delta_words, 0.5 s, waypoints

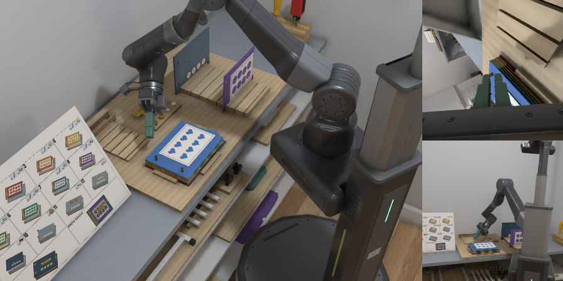R -187 1078 1148, -1 53 -85, 16 84 52, 6. Base. Camera 1961, 0 69 72, 100 1 0

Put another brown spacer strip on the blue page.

R left 41 up 26 away 11 tipaway 17 ccw 19 tipleft 11 open 15 B500500500
